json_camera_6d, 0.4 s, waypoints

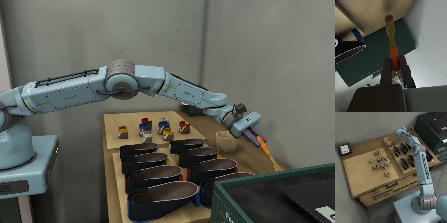R 275 95 697, 57 63 -53, 82 -41 40, 16. Camera 416, 3 -96 -28
{"arm": {"position": [0.275, 0.095, 0.697], "rotation": [-0.035, 0.664, 0.747, 0.819, -0.409, 0.402], "gripper": 0.016}}

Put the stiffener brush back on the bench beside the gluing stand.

{"arm": {"position": [0.268, 0.148, 0.747], "rotation": [-0.124, 0.495, 0.860, 0.794, -0.470, 0.385], "gripper": 0.000}}
